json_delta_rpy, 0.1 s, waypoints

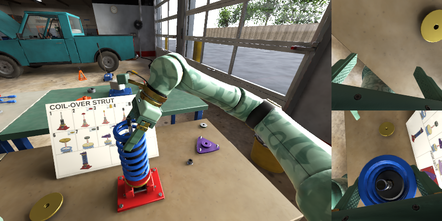R 535 -121 262, 16 57 -81, 97 -26 0, 86. L 502 239 137, 0 0 -100, 35 -94 0, 110. Base. Head -33 30. Camera 220 -49 514, 73 -47 -50, -54 -84 0

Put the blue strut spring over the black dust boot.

{"right": {"position": {"x": -2.3, "y": -1.2, "z": -3.6}, "rotation": {"roll": -0.3, "pitch": 0.5, "yaw": 0.0}, "grip": 0.69}, "left": {"position": {"x": -0.2, "y": 0.0, "z": 0.4}, "rotation": {"roll": 0.0, "pitch": 0.0, "yaw": -0.6}}, "base": {"forward": 0.3, "left": -0.1, "turn_left": 0.0}, "head": {"pan": 0.2, "tilt": 0.1}}
